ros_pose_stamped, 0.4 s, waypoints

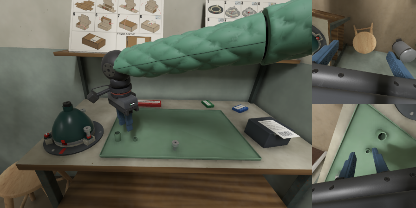R 683 -121 104, 5 -4 -100, 71 70 1, 37. L 571 437 296, 0 0 -100, 0 100 0, 110. Base. Camera 256 -224 401, 90 -1 -44, 1 -100 3
right_pose: {position: {x: 0.6830, y: -0.1209, z: 0.1041}, orientation: {x: 0.387, y: 0.921, z: -0.008, w: 0.033}}
right_gripper: {position: 0.0373}
left_pose: {position: {x: 0.5713, y: 0.4374, z: 0.2963}, orientation: {x: -0.001, y: -1.000, z: 0.001, w: 0.001}}
left_gripper: {position: 0.1100}
base: {forward: 0.0000, left: 0.0000, turn_left: 0.000}

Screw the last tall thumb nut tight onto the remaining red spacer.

right_pose: {position: {x: 0.6753, y: -0.2289, z: 0.1012}, orientation: {x: 0.162, y: 0.985, z: -0.005, w: 0.055}}
left_pose: {position: {x: 0.5713, y: 0.4378, z: 0.2961}, orientation: {x: -0.001, y: -1.000, z: 0.000, w: 0.001}}
